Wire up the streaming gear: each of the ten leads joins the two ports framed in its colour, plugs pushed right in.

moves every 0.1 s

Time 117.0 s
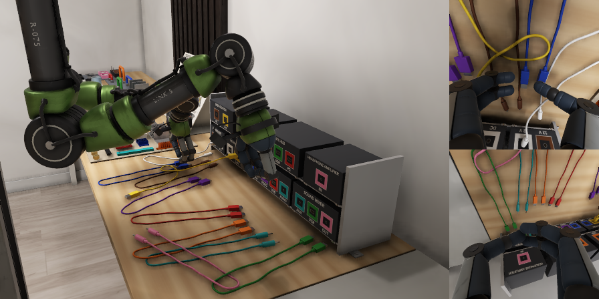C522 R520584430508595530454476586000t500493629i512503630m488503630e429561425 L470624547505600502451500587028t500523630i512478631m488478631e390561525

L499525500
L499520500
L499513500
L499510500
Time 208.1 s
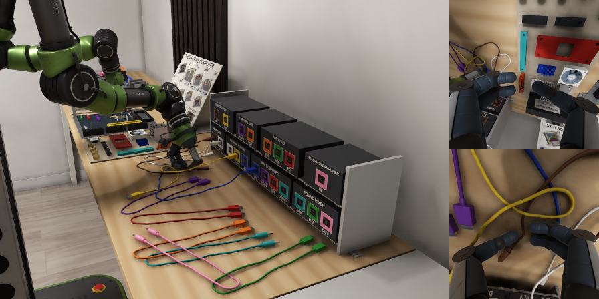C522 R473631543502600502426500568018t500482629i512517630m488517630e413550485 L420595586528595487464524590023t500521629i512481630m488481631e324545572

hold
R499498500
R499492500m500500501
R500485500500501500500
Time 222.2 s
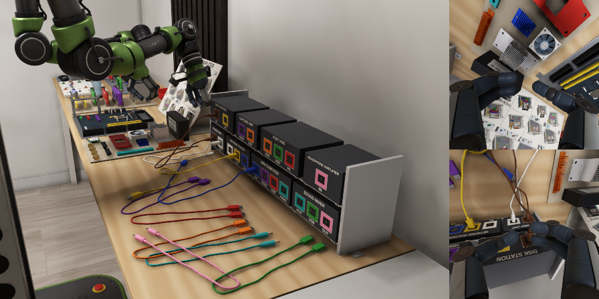C522 R485586563508596527453480586017t500483628i512517631m488517631e420537493 L431594620521597509415513551023t500521629i512481630m488480631e357540573

L510508530501487502500
L506505519
R499499500
hold
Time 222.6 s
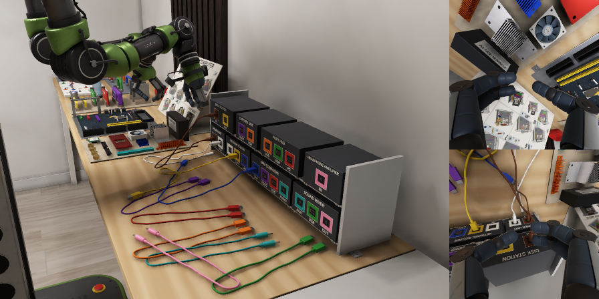C522 R483585560509595531454477586019t500482629i512518631m488518631e418538490 L434597630517598512408511538023t500521629i512481630m488480631e364540576

R498499499501500500500
hold
hold
hold
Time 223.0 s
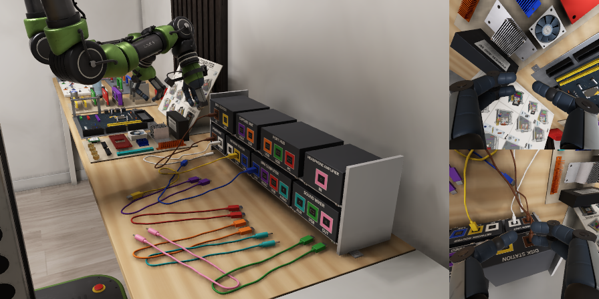C522 R483584560509595531454476585019t500482629i512518631m488518631e418538490 L434596630517598513408511538023t500521629i512481630m488480631e364540576

B500497500
B500490500
B500479500
B500468500
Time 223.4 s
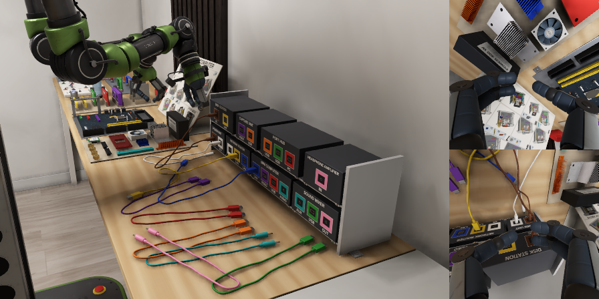C522 R484585559509595531454476586019t500482629i512518631m488518631e420538486 L435597628517598512408511538023t500521629i512481630m488480631e366540573

B500458499
B500449499
B500442499
R500499499 B500437500
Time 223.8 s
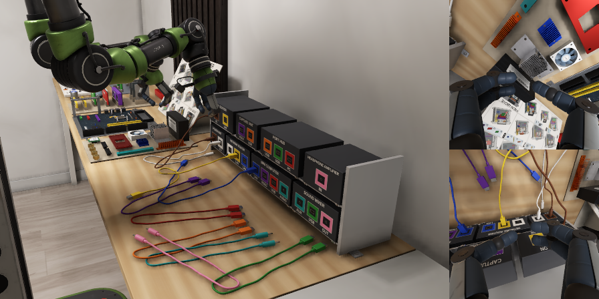C522 R494585537509595531454476586019t500482629i512518631m488518631e428538466 L445597607517598512408511539023t500521629i512481630m488480631e375540554

B500435499
B500434499
B500435499
B500437500
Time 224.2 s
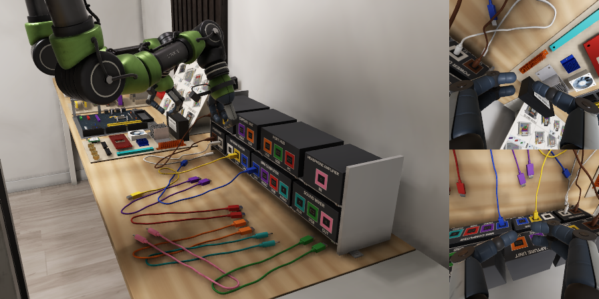C522 R506584511509595531454476586019t500482629i512518631m488518631e440538441 L457597581517598512408511539023t500521629i512481630m488480631e387540528

B500441499
B500447499
B500455499
B500465500
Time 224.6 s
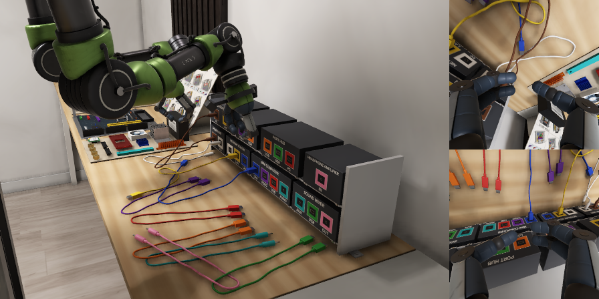C522 R515584491509594532455475586019t500482629i512518631m488518631e450538420 L467596561517598513409511539023t500521629i512481630m488480631e397540507

L498500503 B500476500
B500487500
hold
hold
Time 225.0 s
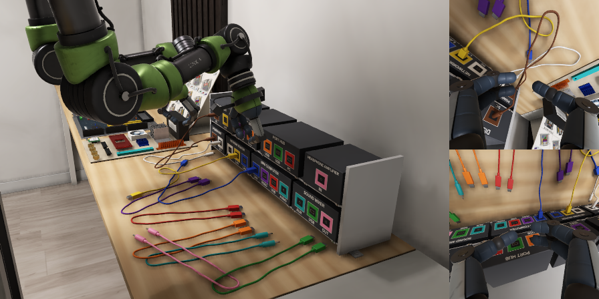C522 R519584483509594532455475586019t500482629i512518631m488518631e453538413 L470596553517598513409511539023t500521629i512481630m488480631e400540500

hold
hold
hold
hold
